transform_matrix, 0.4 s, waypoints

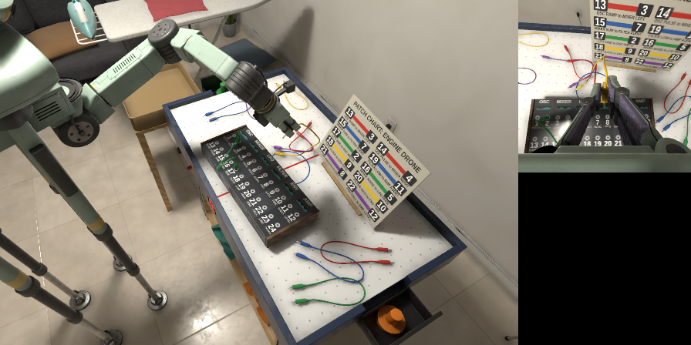R 632 -471 1011, 54 -19 -82, -31 -95 2, 11. Base. Camera 54 -855 1660, 47 41 -78, 66 -75 0
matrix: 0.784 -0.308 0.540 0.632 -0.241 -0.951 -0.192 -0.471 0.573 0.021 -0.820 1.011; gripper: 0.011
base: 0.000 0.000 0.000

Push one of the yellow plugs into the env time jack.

matrix: 0.607 -0.337 0.719 0.566 -0.210 -0.941 -0.264 -0.538 0.766 0.009 -0.643 0.911; gripper: 0.008
